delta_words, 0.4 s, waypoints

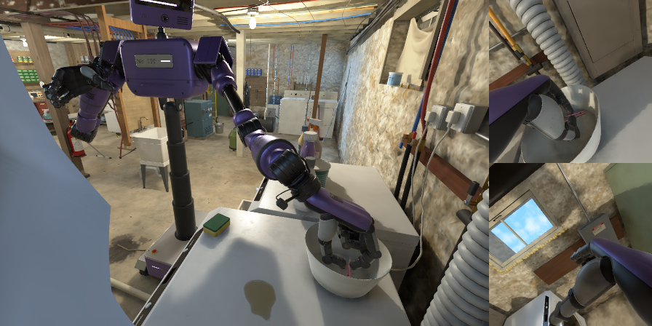R -671 78 960, 64 36 -68, -74 3 -67, 168, tips 26 -19 216, 37 182 218, 7 183 219, -22 184 213, -49 181 180. L 309 516 471, 16 97 -18, -94 20 28, 0, tips 30 -63 196, 32 -96 199, 12 -78 113, -18 -74 101, -38 -72 92. Camera 1585, 0 38 92, 100 -1 0

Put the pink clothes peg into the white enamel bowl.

R right 1 up 1 tipaway 0t500500500 L right 2 down 36 tipnear 1 open 1t501496498i501505498m500500500r500500499l501501500
